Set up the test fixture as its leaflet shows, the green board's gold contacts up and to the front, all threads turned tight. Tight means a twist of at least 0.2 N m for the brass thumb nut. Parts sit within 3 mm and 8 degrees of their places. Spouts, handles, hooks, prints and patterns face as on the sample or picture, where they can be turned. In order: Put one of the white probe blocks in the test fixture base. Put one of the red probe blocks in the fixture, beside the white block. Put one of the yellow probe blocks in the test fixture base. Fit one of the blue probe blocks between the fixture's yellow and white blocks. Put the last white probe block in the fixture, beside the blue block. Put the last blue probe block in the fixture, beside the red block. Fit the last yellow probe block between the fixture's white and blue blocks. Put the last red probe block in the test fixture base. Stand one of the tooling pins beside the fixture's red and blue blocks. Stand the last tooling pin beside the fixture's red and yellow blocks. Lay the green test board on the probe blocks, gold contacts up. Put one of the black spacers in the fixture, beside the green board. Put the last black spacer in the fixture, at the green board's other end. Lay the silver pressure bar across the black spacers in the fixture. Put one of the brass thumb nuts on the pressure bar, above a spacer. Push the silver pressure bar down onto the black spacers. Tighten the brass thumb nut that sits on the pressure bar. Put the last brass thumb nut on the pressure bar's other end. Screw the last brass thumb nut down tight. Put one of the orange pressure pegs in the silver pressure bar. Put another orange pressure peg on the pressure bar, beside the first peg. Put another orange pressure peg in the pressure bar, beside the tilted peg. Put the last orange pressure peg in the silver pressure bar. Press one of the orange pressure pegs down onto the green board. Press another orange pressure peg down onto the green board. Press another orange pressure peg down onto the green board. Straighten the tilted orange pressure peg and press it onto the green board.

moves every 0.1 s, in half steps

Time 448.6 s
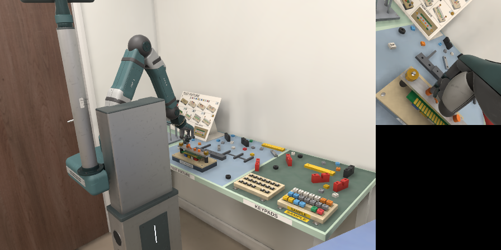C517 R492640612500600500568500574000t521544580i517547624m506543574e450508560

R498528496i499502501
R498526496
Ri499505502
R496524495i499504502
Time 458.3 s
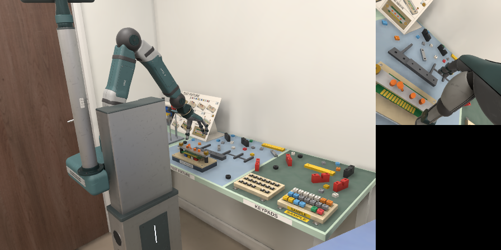C517 R504623599500600500578500562096t515488623i521604625m504606625e442501545

Rt541531500i502517492m500511498
Rt558561484i504530481m500526493
Rt545584464i504529479m501535485
Rt503586453i503520483m501528485
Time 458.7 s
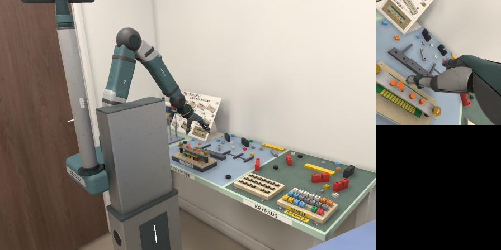C517 R504623599500600500578500562071t576545609i524630611m504633618e442501545

Rm500516488
Rt482526485i501506493m500509491
Rt490507498i499501499m500502498
Rt495492506i493474517m499467518
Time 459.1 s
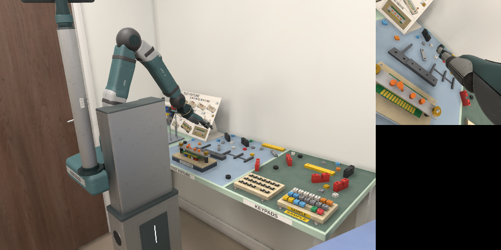C517 R504623599500600500578500562028t561600577i525637604m504650605e442501545

Rt490477511i490439525m500416511
Rt481463509i493426517m501404476
Rt470456498i498444503m502435454
Rt475466494i501472497m501476463
